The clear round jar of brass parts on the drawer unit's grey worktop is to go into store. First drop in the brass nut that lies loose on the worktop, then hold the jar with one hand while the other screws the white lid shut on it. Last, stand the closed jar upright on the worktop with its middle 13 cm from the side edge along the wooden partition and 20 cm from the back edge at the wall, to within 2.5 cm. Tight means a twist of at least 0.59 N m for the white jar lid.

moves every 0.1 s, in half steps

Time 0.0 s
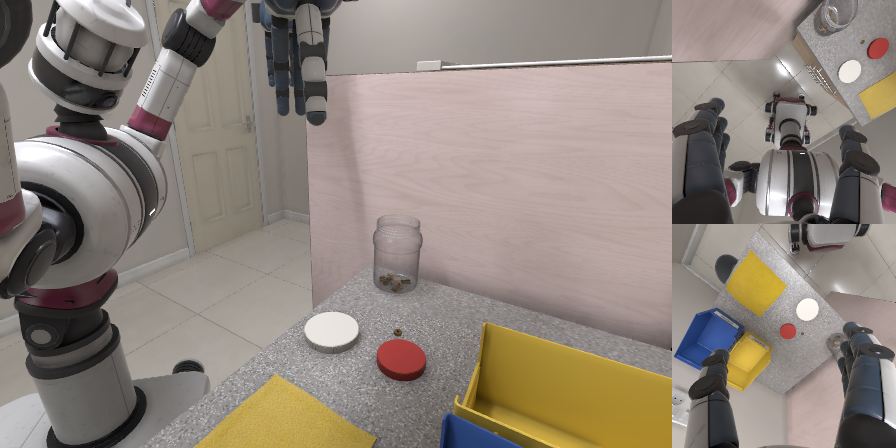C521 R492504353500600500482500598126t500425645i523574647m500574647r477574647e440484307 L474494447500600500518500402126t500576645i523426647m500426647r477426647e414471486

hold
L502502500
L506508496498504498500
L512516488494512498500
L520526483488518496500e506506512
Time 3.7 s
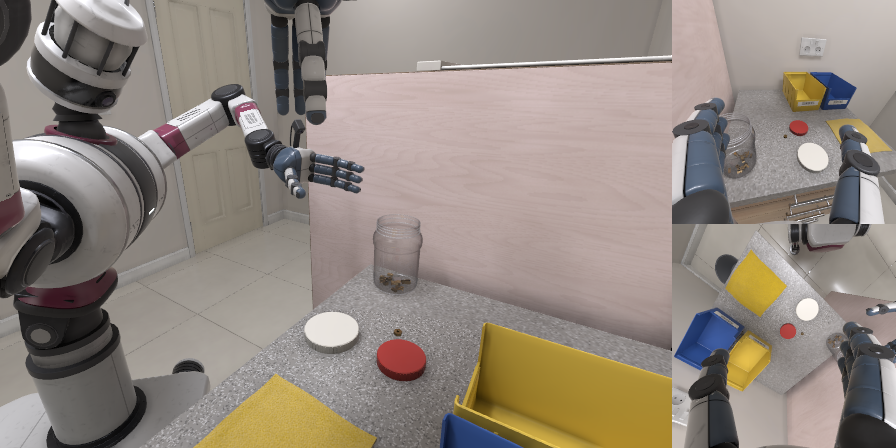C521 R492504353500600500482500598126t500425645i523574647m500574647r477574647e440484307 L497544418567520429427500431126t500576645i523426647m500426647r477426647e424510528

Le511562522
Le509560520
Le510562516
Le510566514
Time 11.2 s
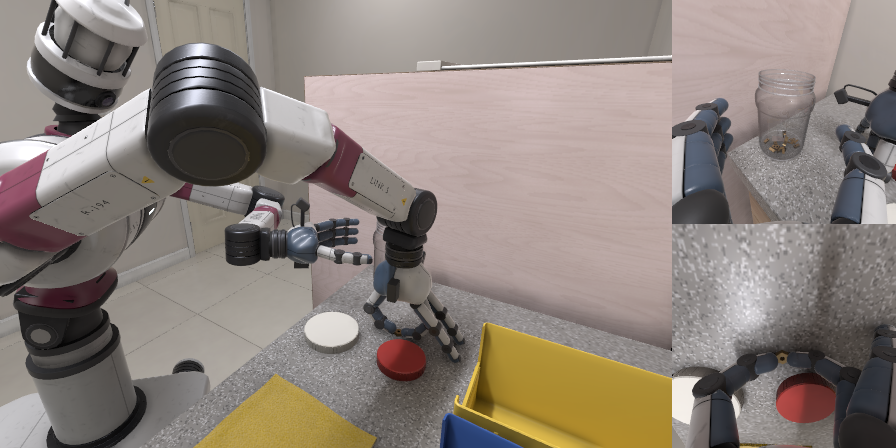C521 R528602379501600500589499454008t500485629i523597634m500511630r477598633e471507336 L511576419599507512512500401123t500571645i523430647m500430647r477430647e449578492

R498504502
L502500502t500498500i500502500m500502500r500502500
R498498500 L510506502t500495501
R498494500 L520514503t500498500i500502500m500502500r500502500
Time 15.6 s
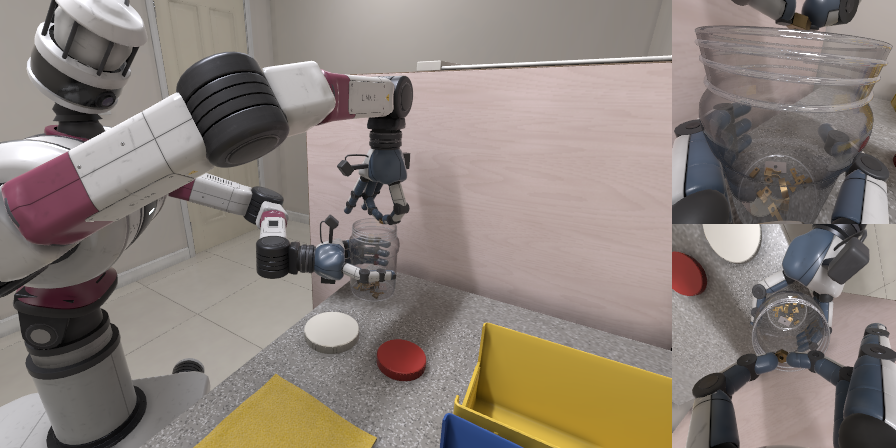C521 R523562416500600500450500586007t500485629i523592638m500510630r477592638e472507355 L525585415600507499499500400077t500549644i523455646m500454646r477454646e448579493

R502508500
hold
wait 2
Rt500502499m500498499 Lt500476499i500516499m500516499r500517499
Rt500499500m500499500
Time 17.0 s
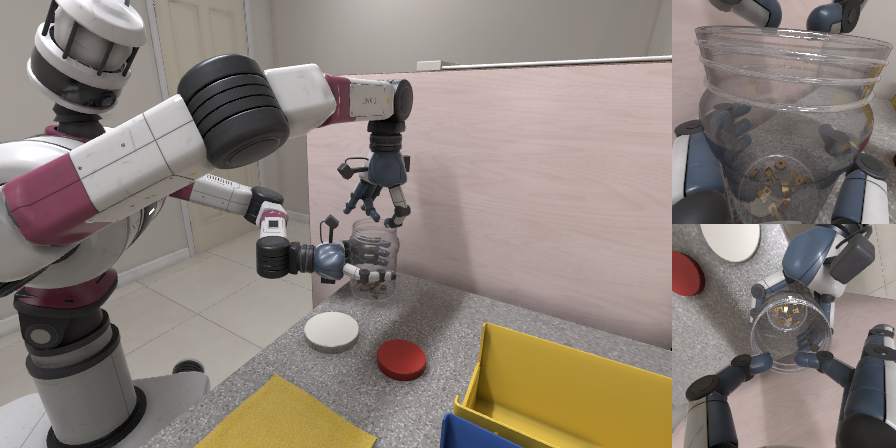C521 R523563416500600500450500587022t500479629i523597634m500519630r477597634e472507354 L525585415600507499499500400078t500550644i523455646m500454646r477454646e448579493

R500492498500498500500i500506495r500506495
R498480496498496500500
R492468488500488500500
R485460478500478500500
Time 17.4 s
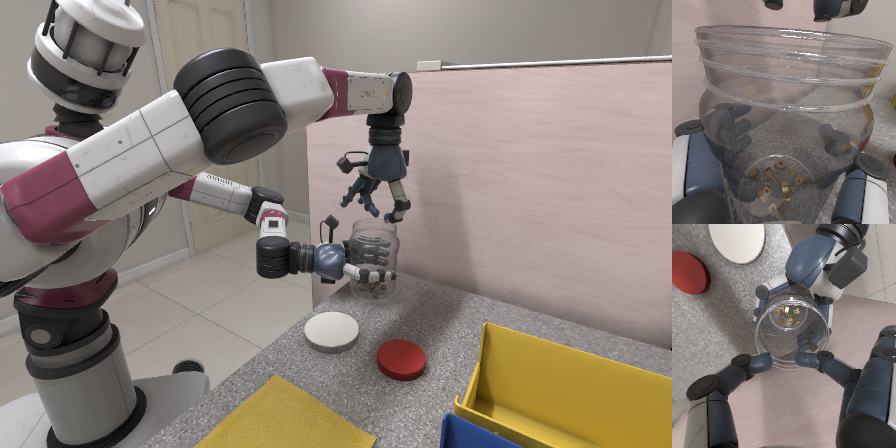C521 R522559414500600500446500584022t500479629i523602630m500519630r477602630e471505353 L525585416600507499499500400078t500550644i523455646m500454646r477454646e448579493

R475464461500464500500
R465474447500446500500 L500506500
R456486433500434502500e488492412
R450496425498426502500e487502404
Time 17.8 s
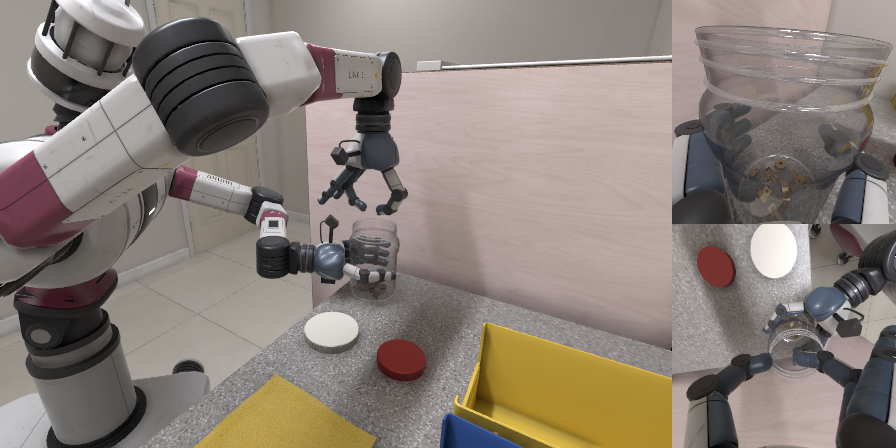C521 R515553404500600500420500559022t500479629i523602630m500519630r477602629e469501339 L525585415600507499499500400078t500550644i523455646m500454646r477454646e448579493

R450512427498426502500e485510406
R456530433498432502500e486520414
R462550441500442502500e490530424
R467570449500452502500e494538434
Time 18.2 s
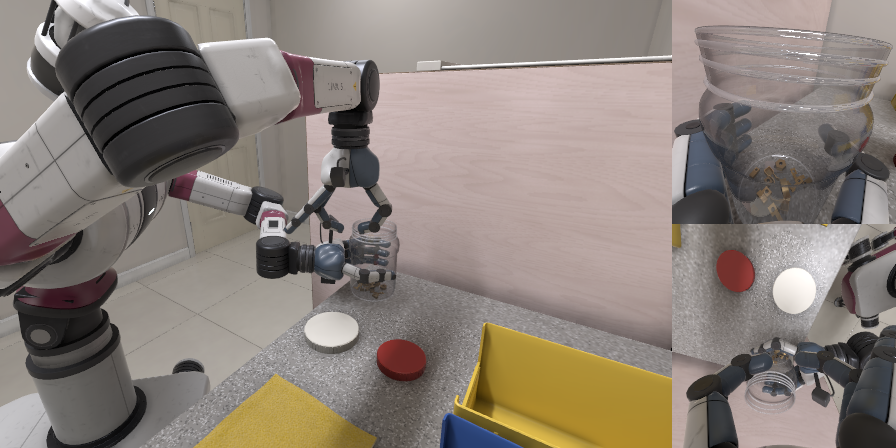C521 R505559389501600500401501513022t500479629i523602629m500519630r477602629e466505320 L525585415600507499499500400078t500550644i523455646m500454646r477454646e448579493

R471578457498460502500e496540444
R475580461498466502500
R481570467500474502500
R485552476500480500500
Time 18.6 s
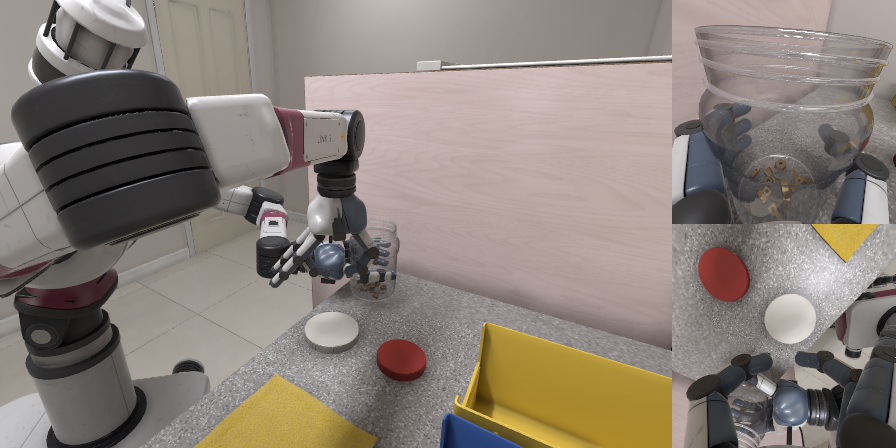C521 R500575381500600500401500487022t500479629i523602629m500519630r477602629e465513310 L525585415600507499499500400078t500550644i523455646m500454646r477454646e448579493

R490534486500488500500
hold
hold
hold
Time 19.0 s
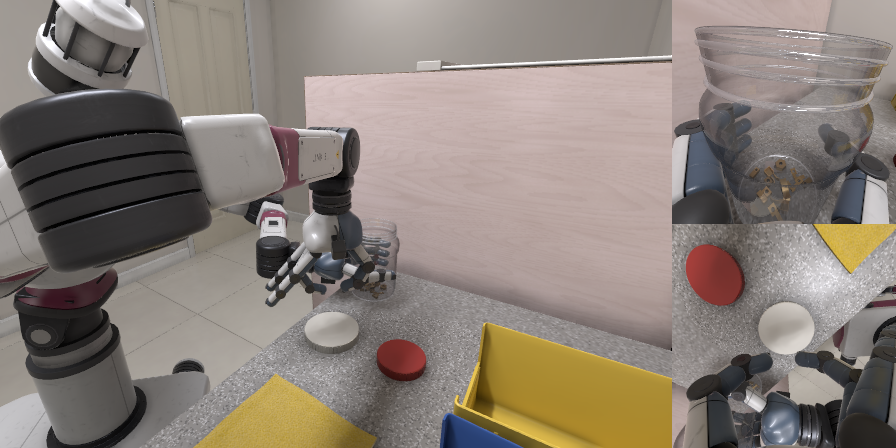C521 R499580379500600500402500482022t500479629i523602629m500519630r477602629e464515308 L525585415600507499499500400078t500550644i523455646m500454646r477454646e448579493

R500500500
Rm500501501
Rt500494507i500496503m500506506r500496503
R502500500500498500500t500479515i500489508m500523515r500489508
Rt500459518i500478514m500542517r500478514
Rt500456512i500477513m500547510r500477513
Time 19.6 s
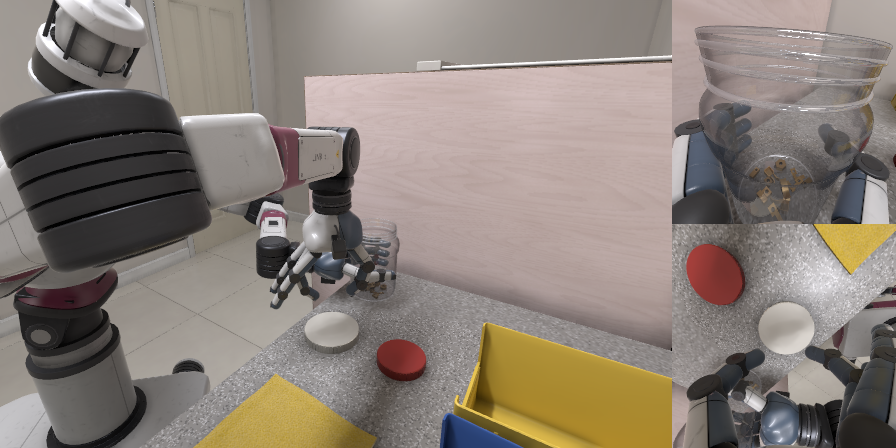C521 R499580379500600500402500481058t500463642i523592637m500539645r477592637e464515308 L525585415600507499499500400078t500550644i523455646m500454646r477454646e448579493

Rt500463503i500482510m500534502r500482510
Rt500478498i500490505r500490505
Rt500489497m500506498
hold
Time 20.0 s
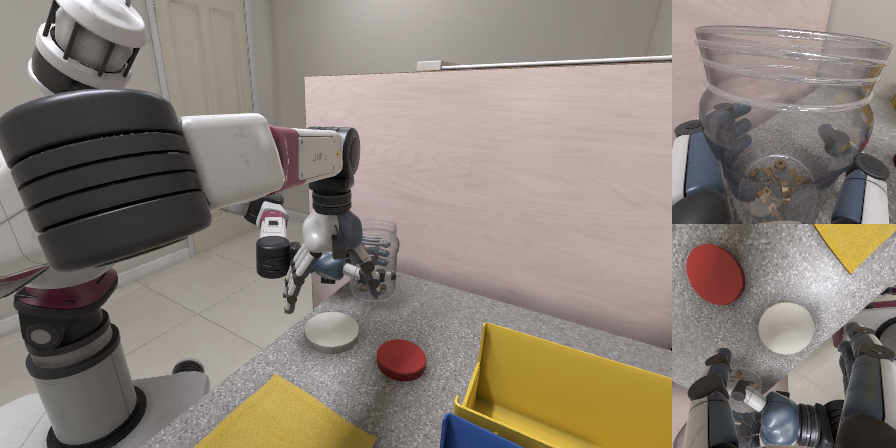C521 R499580379500600500402500481126t500427646i523575646m500572647r477575646e464515308 L525585415600507499499500400078t500550644i523455646m500454646r477454646e448579493

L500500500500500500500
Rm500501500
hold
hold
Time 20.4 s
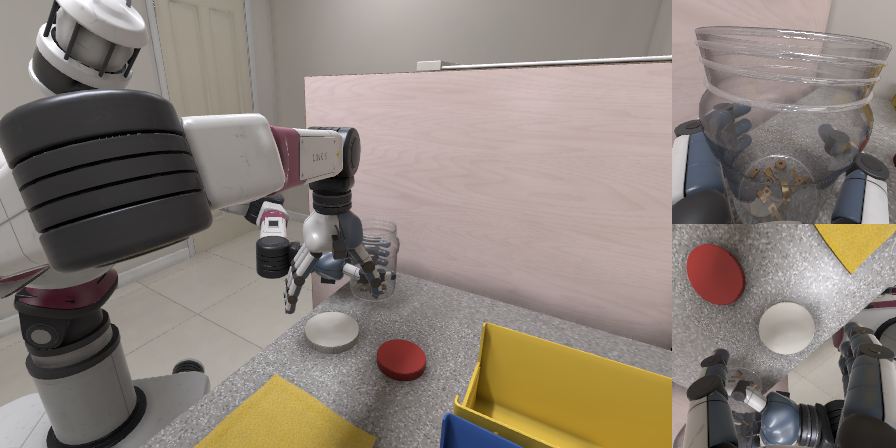C521 R499580379500600500402500481126t500425645i523575647m500574646r477575647e464515308 L525585415600507499499500400078t500550644i523455646m500454646r477454646e448579493

R498512500t500502500i500497500m500497500r500497500 Lt500480500i500513500m500514499r500514499
R496524502t500510500i500488500m500489500r500488500 Lt500492500i500506500m500506500r500506500
R496536502500502500500t500507502i500496501m500496501r500496501 Lt500501500i500499500m500499500r500499500
R496542500t500502500i500499500m500498500r500499500 L500502500t500502500i500498500m500498500r500498500
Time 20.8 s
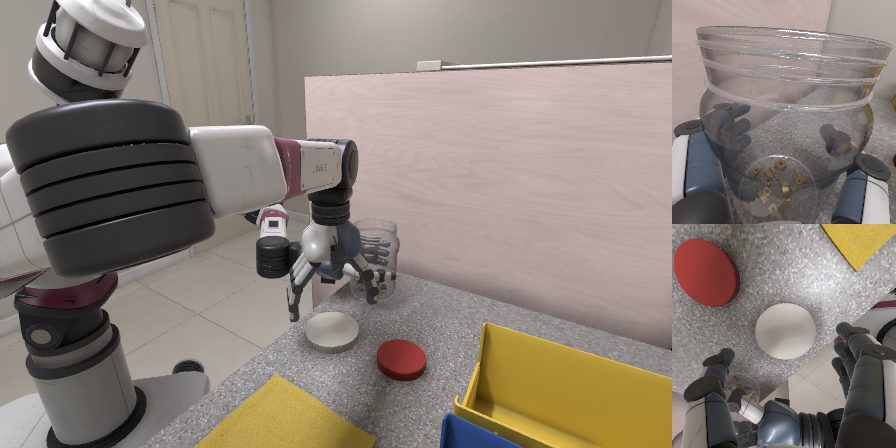C521 R498585379500600499402500482118t500432646i523567647m500567647r477567647e465516308 L525585415600507499499500400082t500552644i523454646m500453646r477452646e448579493

R494548500t500502499i500497499m500497499r500497499 L496506502t500502500i500497500m500497500r500497500
R496548500t500502499i500497499m500496499r500497499 L490510502t500503500i500497500m500497500r500496500
R498542502i500497499m500496499r500497499 L484512504t500509501i500489500m500490500r500490500
R498534502t500503500i500496500m500496500r500496500 L482508506t500510500i500489500r500492500
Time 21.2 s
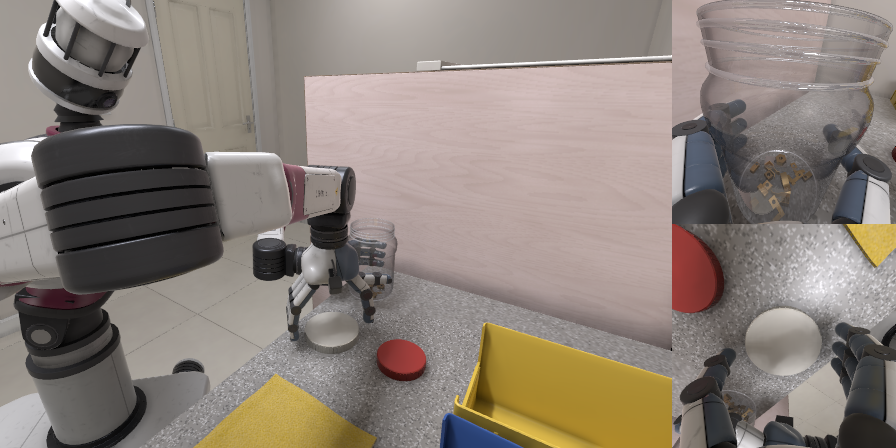C521 R497594379500600500402500482112t500433645i523565646m500563646r477565646e466519308 L523587416600507499499500400093t500558645i523447647m500447647r477446647e448580494

R498526500t500503500e504518496 L484506506t500506500i500492500m500493500
R500518498t500503500r500496500 L488504502t500500501i500498500m500498500
Rt500503500i500499500r500499500 L494504500t500498500
Rt500505501i500497501m500496501r500497501
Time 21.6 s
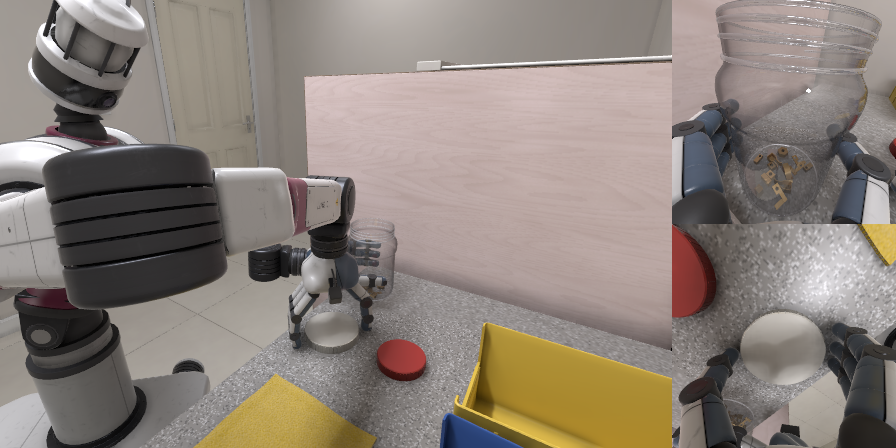C521 R497598379500600500402500482106t500437645i523561647m500561646r477561647e467522308 L521588416600507499499500400099t500560645i523442646m500442647r477442647e447581495

R500502502t500501500i500499500m500499500r500499500 Lt500499500
Rt500503500i500498500m500497500r500497500 L500500500t500495500i500505500m500504500r500504500
Rt500512502i500493501m500493501r500493501 Lt500488500i500512500m500512500r500512500
R500500500t500524501i500487501m500487501r500486501 Li500512500m500512500r500512500
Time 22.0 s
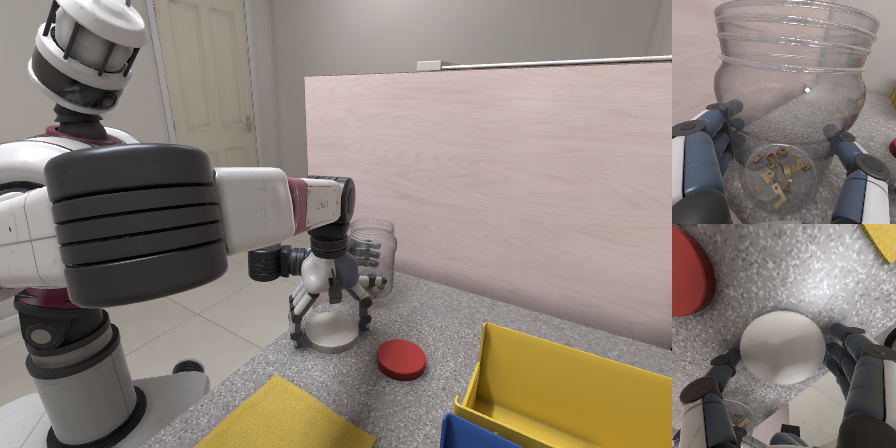C521 R497598379500600500402500482096t500442646i523557647m500556647r477557647e467522308 L521588416600507499499500400088t500554645i523448646m500448647r477448647e447581495

Rt500530499i500483501m500483501r500483501 Lt500491500i500511500m500511500r500511500
Rm500483500r500486500 Lt500498501i500501500m500501500r500502500
Rt500526498i500487500m500479500r500489500 Lt500485501i500506501m500506501r500506501
Rt500526497i500486500m500477500r500488500 Lt500472499i500511500m500511500r500512500
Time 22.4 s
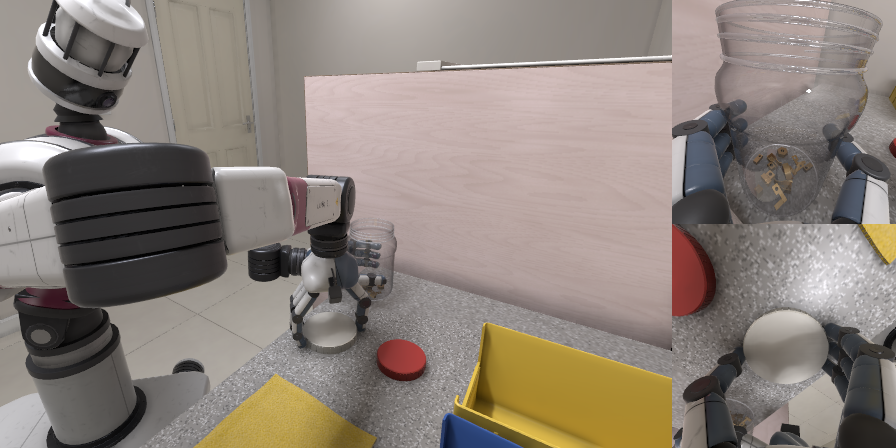C521 R497597379500600500402500482091t500447647i523553648m500556647r477551647e467522308 L521588416600507499499500400087t500554645i523450647m500449647r477449647e447581495

Rt500527497 Lt500469498i500513500m500514500r500514500
R500502500500500500500 Lt500469496i500518499m500518499r500519499
Lt500470497m500519499
hold
hold
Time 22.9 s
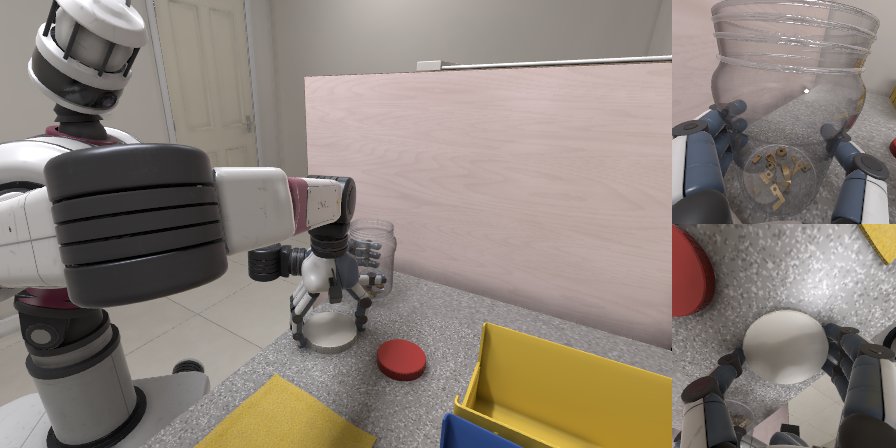C521 R497597379500600500402500482091t500447646i523552648m500556647r477550647e467522308 L521588417600507499499500400085t500552645i523450646m500450646r477449646e447581495

R500492500
R500480502
R502460506500498500500
R504442510500494500500
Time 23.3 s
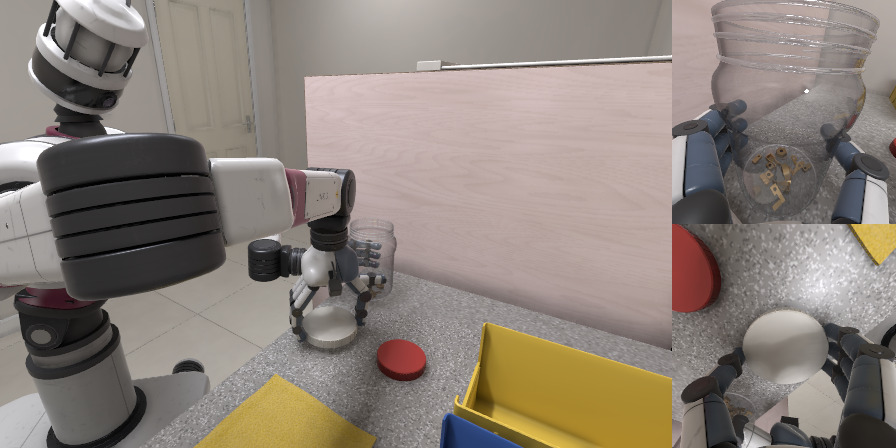C521 R497593380500600500402500482091t500447646i523552648m500556647r477550647e467520308 L521588416600507499499500400085t500552645i523450646m500450646r477449646e447581495

R508424516500490500500
R509412520500486500500e498470518
R511402526500484500500
R515402528500482500500
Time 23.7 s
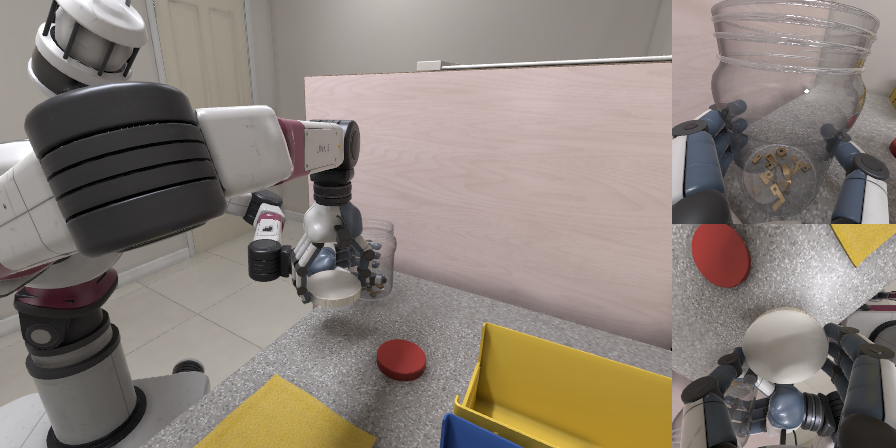C521 R499575384500600500404500472091t500447646i523552648m500556647r477550647e466513312 L521588416600507499499500400085t500552645i523450646m500450646r477449646e447580495

R519404537500478500500
R523414545500472500500
R530428559500464500500
R538442569500460500500e520486583
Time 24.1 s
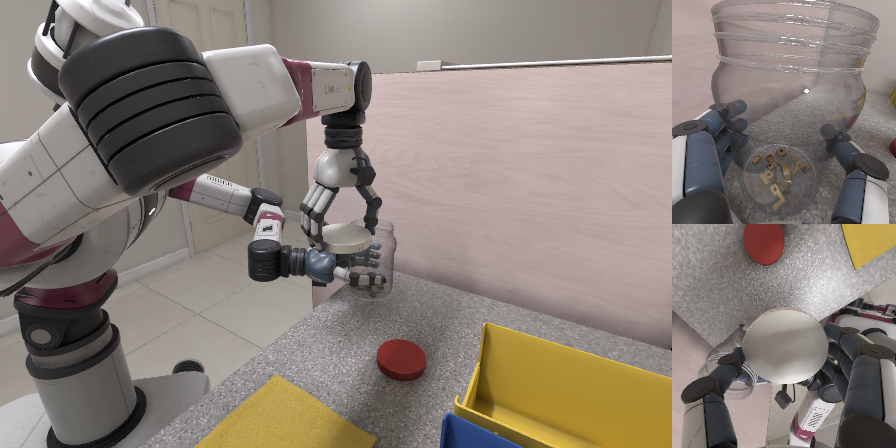C521 R504556394500600500412500453091t500447646i523552648m500556647r477550647e467505324 L521588416600507499499500400085t500552645i523450646m500450646r477449646e447580495

R542456577500458498500e524498591
R544470581500458498500
R540482575500462498500
R534488565500470498500
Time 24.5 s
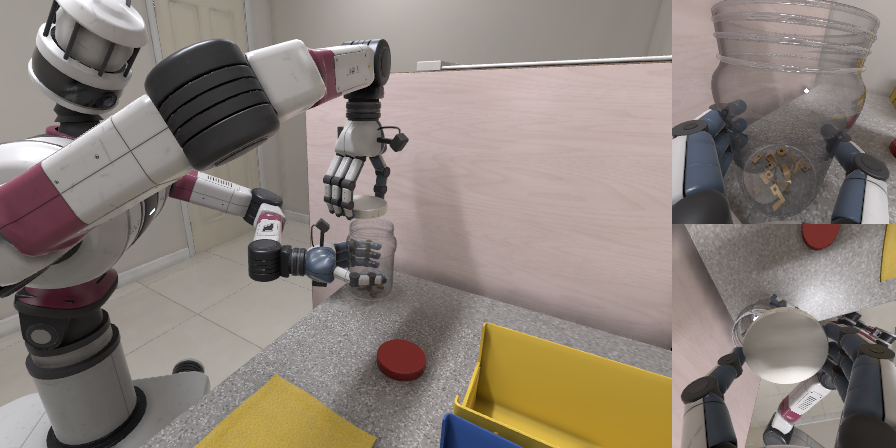C521 R513549410499600500430499429091t500447646i523552648m500556647r477550647e471505344 L521588417600507499499500400085t500552645i523450646m500450646r477449646e447581495

R527494549502478498500
R519500535502486498500
R510506516
R504510504500498498500
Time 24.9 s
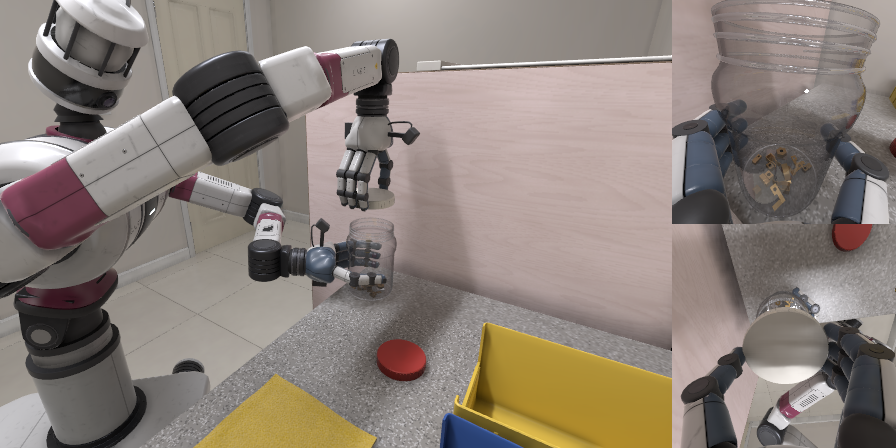C521 R517548418500600500438500421091t500447646i523552648m500556647r477550647e472506354 L521588417600507499499500400085t500552645i523450646m500450646r477449646e447581495

R502510500
R500510500
hold
hold
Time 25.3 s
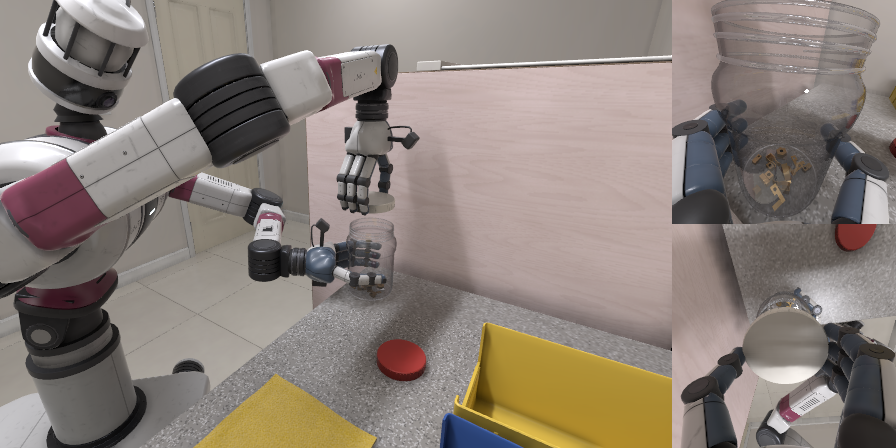C521 R517550418500600500439500421091t500447646i523552648m500556647r477550647e472507354 L521588417600507499499500400085t500552645i523450646m500450646r477449646e447581495

hold
R502506500
R502514500
R502522498
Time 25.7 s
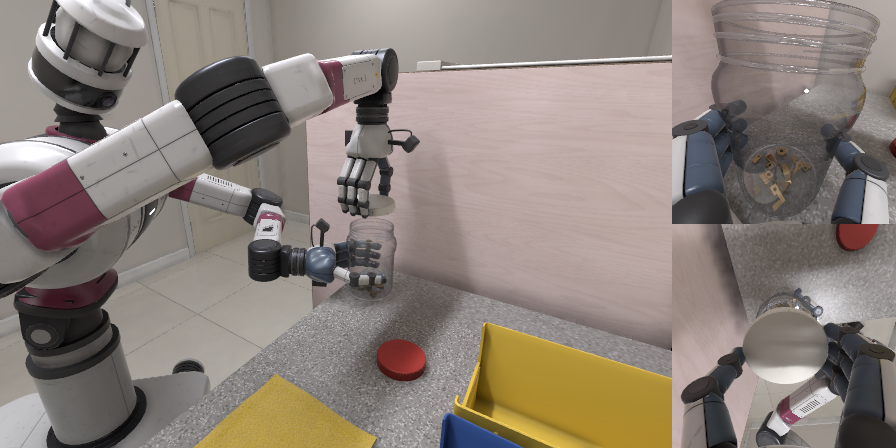C521 R517552418500600500439500421091t500447646i523552648m500556647r477550647e472507353 L521588416600507499499500400085t500552645i523450646m500450646r477449646e447581495

R504526498
R504530498
R502530498
R500528498
